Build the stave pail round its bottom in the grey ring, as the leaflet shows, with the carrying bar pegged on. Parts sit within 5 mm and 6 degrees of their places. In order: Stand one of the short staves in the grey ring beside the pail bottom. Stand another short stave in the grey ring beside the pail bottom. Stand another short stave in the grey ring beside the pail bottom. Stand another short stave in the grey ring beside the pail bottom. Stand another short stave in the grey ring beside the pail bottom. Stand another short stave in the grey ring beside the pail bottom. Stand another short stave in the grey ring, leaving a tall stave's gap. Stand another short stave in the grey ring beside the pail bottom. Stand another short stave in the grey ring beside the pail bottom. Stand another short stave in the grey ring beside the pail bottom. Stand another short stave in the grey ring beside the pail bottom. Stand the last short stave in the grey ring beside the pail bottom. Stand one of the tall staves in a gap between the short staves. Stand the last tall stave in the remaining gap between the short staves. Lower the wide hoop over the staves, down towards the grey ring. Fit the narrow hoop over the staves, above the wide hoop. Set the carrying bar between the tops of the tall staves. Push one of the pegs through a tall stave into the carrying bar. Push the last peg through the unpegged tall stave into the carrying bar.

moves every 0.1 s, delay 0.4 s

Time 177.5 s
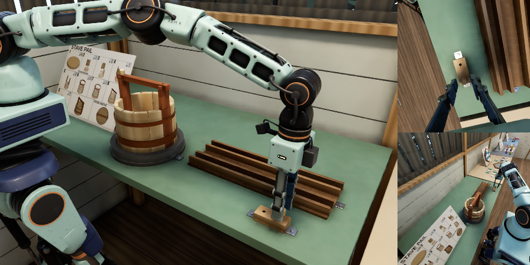C528 R547623392499600500561500579037e473525428

R500500501500500500463
hold
R500500500
hold
hold
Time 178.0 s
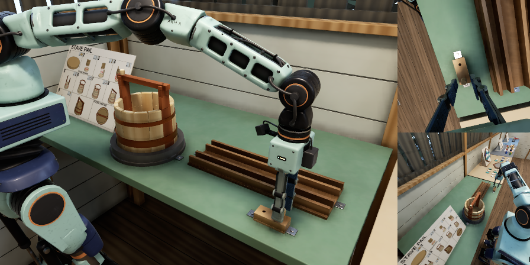C528 R548623392500600500561500579037e473525429

hold
R500497500
R499483501
R497468503
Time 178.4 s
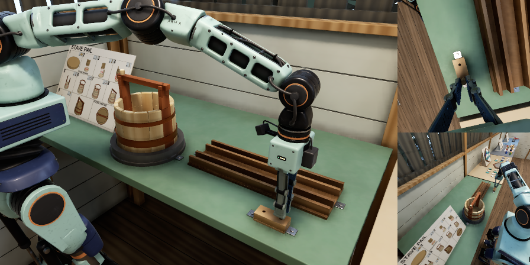C528 R548623392500600500561500579015e473525429

R489458512
R479458522e488449532
R469462534e482445541
R462468540
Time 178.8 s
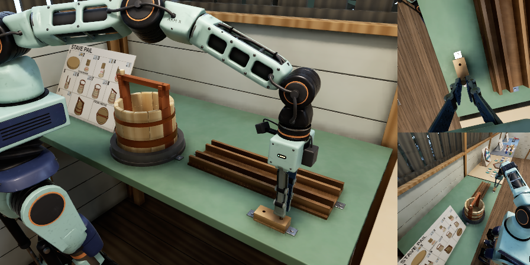C528 R547620392500600500561500579014e473523429

R459471543
R458471543500499501500
R459472543
R459472542
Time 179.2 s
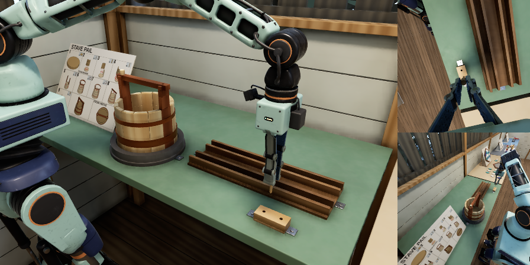C528 R540603401501600500561499579014e468501442

R459471543
R460471543
R460471543500499502500
R460472542e453473513
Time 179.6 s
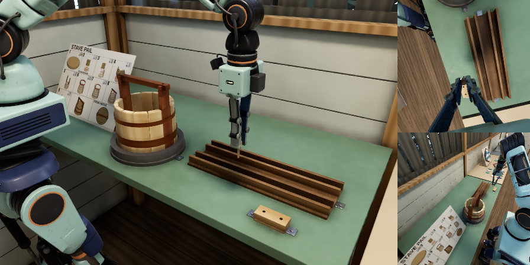C528 R522590420502600500561499580014e453479457

R460472542
R459472543500500501500
R460471543
R461472543
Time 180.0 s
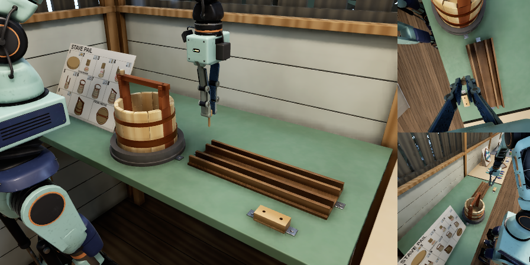C528 R505578439502600500560499580014e433464465

R461475542500500501500
R465481537
R475496527
R486510515
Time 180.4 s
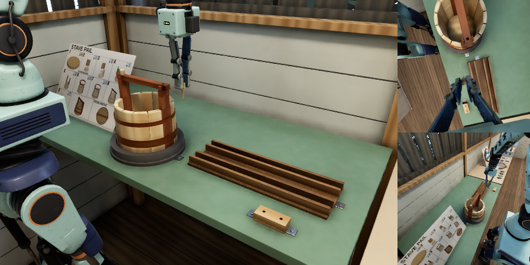C528 R487566457502600500560499580014e410453465

R495511506
R499504502
hold
hold
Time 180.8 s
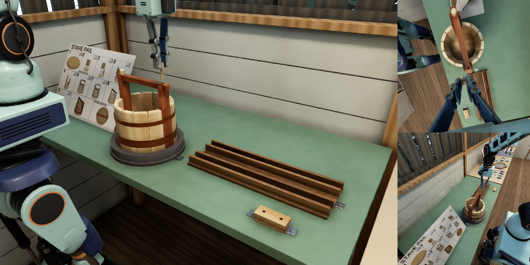C528 R473559473501600500560499580014e397448455

R503501507
R505501512
R505502512
R504502508501499499500
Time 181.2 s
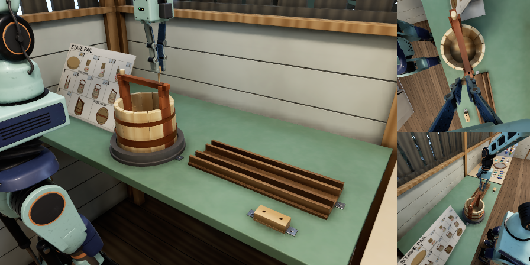C528 R472562475500600500560499580014e397448457

R502502503
R500503500
R500506500
R500507500
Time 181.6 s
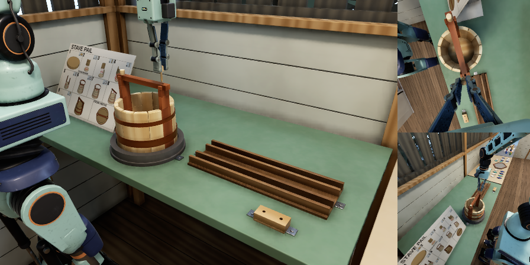C528 R473562479500600500560500580014e399449460

R500505500
hold
hold
hold
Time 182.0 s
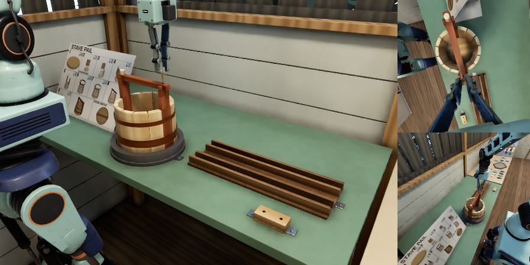C528 R474564479501600501559498581014e399449461

R500504500
R501507499
R501509499
R500508500
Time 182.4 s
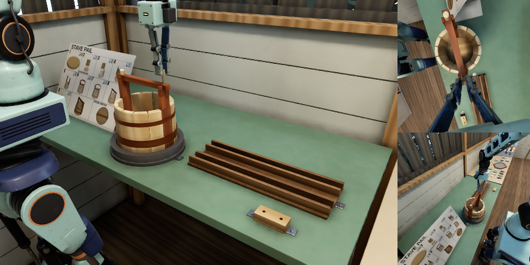C528 R474565479501600501559498581014e400450462

R500505500
hold
hold
R500505500
